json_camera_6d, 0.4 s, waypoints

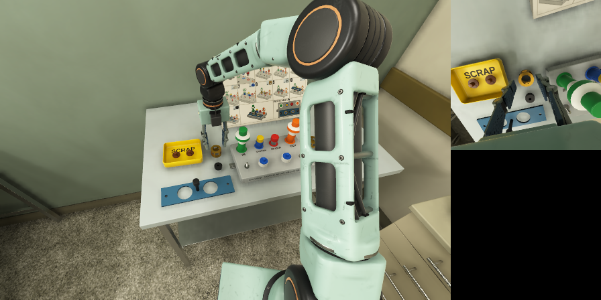R -38 -28 750, 0 66 75, 97 -17 15, 54. Base. Camera 610, 0 -66 -75
{"arm": {"position": [-0.038, -0.028, 0.750], "rotation": [-0.228, -0.730, 0.645, 0.974, -0.173, 0.148], "gripper": 0.054}, "base": [0.000, 0.000, 0.000]}

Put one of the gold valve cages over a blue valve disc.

{"arm": {"position": [-0.037, -0.004, 0.777], "rotation": [-0.228, -0.731, 0.644, 0.974, -0.173, 0.149], "gripper": 0.054}, "base": [0.000, 0.000, 0.000]}
